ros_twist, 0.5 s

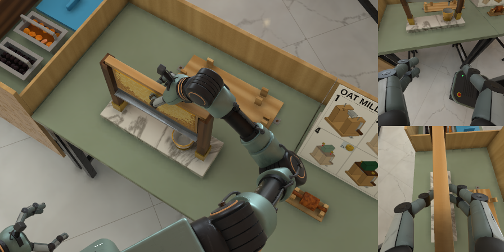R 532 -282 304, 58 30 -76, 47 -88 1, 21, tips 0 -19 145, 12 19 147, -12 19 147. L 363 137 196, 24 -74 -62, -96 -27 -4, 86, tips 0 52 145, 12 -51 147, -12 -50 147. Base. Camera -10 -87 1365, 35 -19 -92, -48 -88 0

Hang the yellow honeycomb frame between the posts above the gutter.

right_twist: {linear: {x: 0.000, y: 0.000, z: -0.032}, angular: {x: 0.00, y: 0.02, z: 0.00}}
right_gripper: {position: 0.006}
right_thumb: {thumb_x: 0.000, thumb_y: -0.002, thumb_z: 0.002}
right_index: {index_x: 0.000, index_y: 0.000, index_z: 0.000}
right_middle: {middle_x: 0.000, middle_y: -0.002, middle_z: -0.002}
left_twist: {linear: {x: 0.000, y: 0.000, z: 0.000}, angular: {x: 0.00, y: 0.00, z: 0.00}}
left_gripper: {position: 0.086}
left_thumb: {thumb_x: 0.000, thumb_y: 0.000, thumb_z: 0.000}
left_index: {index_x: 0.000, index_y: 0.000, index_z: 0.000}
left_middle: {middle_x: 0.000, middle_y: 0.000, middle_z: 0.000}
cmd_vel: {linear: {x: 0.000, y: 0.000}, angular: {z: 0.000}}
